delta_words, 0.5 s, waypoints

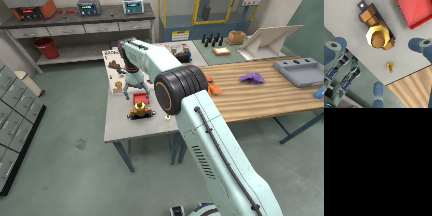R -132 533 540, 1 100 -1, 82 0 57, 99, tips 0 -59 146, 49 29 146, -49 29 146. Camera 1534, 0 77 63, 100 0 0

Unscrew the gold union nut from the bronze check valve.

R left 1 down 72 away 3 cw 60 open 2t500499500i501501500m499501500
